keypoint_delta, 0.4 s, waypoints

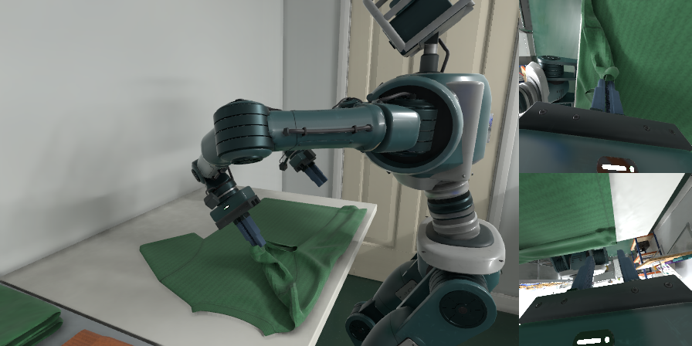R 211 321 1150, 64 69 -33, 45 0 89, 42. L -7 349 728, 56 78 -28, -70 62 34, 4. Base. Camera 1226, 0 24 97, 100 1 0

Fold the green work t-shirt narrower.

R500500500 L544457493499501502505494499 B500500500
